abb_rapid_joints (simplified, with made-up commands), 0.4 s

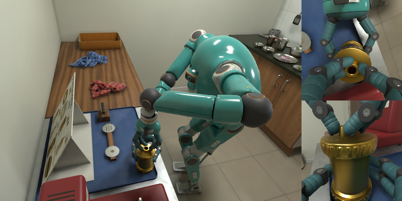R joints 74 -14 -56 49 101 -14 21, 415 426 57, 13 98 -16, 99 -13 1, 57, tips 0 -39 145, 12 35 146, -12 34 146. L joints 76 106 -59 113 -77 78 -167, 413 428 131, 0 -1 -100, -97 26 -1, 12, tips 0 18 145, 12 -5 147, -12 -17 146. Torso joints 419. Camera 463 943 737, -8 -80 -59, -100 5 7
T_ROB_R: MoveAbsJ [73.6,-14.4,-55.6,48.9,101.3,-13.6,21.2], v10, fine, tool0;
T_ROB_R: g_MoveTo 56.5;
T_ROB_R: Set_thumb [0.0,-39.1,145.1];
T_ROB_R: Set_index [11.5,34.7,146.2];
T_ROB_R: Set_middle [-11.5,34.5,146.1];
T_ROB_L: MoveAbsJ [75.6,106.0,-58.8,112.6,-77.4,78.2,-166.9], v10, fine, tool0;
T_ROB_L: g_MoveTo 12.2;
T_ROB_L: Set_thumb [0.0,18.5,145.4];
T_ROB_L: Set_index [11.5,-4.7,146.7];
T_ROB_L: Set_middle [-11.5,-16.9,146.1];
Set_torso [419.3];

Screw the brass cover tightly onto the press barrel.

T_ROB_R: MoveAbsJ [73.6,-14.4,-55.5,48.9,101.4,-13.7,21.1], v10, fine, tool0;
T_ROB_R: g_MoveTo 41.5;
T_ROB_R: Set_thumb [0.0,-12.7,138.6];
T_ROB_R: Set_index [11.5,12.4,141.3];
T_ROB_R: Set_middle [-11.5,13.2,141.2];
T_ROB_L: MoveAbsJ [75.6,105.4,-57.7,110.5,-76.9,80.7,-140.3], v30, fine, tool0;
T_ROB_L: g_MoveTo 25.4;
T_ROB_L: Set_thumb [0.0,28.3,145.5];
T_ROB_L: Set_index [11.5,-17.3,146.3];
T_ROB_L: Set_middle [-11.5,-26.2,146.3];
